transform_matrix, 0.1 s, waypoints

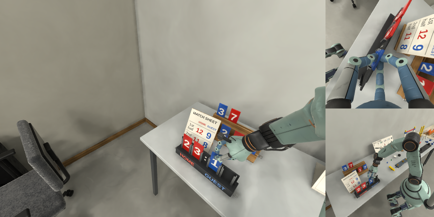R 384 -128 147, 40 33 -86, 55 -83 -6, 3, tips 0 -12 147, 6 5 145, -7 5 144. Base. Camera 67 190 667, 79 -18 -58, -23 -97 0
matrix: 0.732 0.553 0.397 0.384 0.448 -0.831 0.331 -0.128 0.513 -0.064 -0.856 0.147; gripper: 0.003; thumb: 0.000 -0.012 0.147; index: 0.006 0.005 0.145; middle: -0.007 0.005 0.144
base: 0.000 0.000 0.000

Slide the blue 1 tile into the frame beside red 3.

matrix: 0.734 0.557 0.389 0.384 0.454 -0.828 0.330 -0.128 0.506 -0.065 -0.860 0.141; gripper: 0.000; thumb: 0.000 -0.002 0.141; index: -0.001 -0.006 0.138; middle: 0.000 -0.002 0.139
